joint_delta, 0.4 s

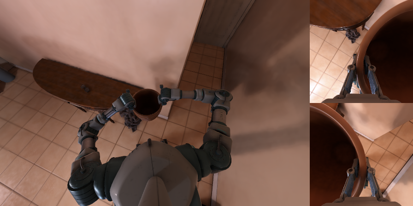R joints 78 42 -89 119 -117 82 -103, 459 -131 908, 26 4 -97, 2 -100 -4, 13. L joints 50 28 -56 116 45 -108 67, 458 98 911, 25 0 -97, 3 -100 1, 13. Torso joints 378. Base. Head -10 62. Camera 73 -12 1662, 46 -8 -89, -17 -99 0

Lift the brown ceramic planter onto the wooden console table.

R493485496493491525509487 L485494507501485488485487 T544 B500500500
